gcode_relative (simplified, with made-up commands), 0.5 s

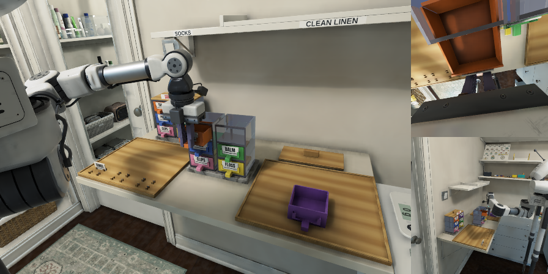R 618 -58 152, 0 0 -100, 0 -100 0, 15. Base. Camera 89 -408 456, 80 43 -42, 45 -89 -8

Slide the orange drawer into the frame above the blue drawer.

G91 G1 X44.7 Y0.6 Z-1.9 A0.0 B0.0 C0.0 S0.1
